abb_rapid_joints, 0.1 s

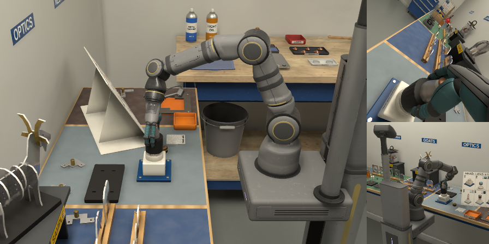R joints 12 18 -4 98 40 70 -108, 464 -3 978, 0 -1 -100, 24 97 -1, 51, tips 12 7 105, 18 71 106, 3 71 105. Torso joints 516. Base. Camera 398 1151 1648, -2 -88 -47, -100 1 1
MoveAbsJ [12.3,18.0,-3.5,98.4,40.3,70.3,-108.0], vmax, fine, tool0;
g_MoveTo 51.3;
Set_thumb [12.0,7.3,104.8];
Set_index [18.0,71.5,105.8];
Set_middle [3.0,71.1,105.2];
Set_torso [515.8];
Set_base [0.0,0.0,0.0];

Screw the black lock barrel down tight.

MoveAbsJ [7.9,2.9,-5.0,117.7,42.9,41.0,-76.5], vmax, fine, tool0;
g_MoveTo 36.3;
Set_thumb [15.0,24.3,102.8];
Set_index [17.1,60.9,104.6];
Set_middle [3.1,65.7,104.1];
Set_base [0.0,0.2,0.0];
